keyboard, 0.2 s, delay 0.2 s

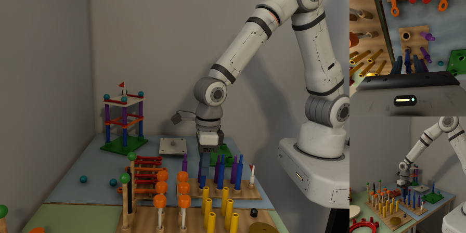R 99 354 662, 0 100 0, 0 0 100, 30. Camera 433, 1 29 96, 100 -4 0

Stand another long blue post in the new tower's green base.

> x30
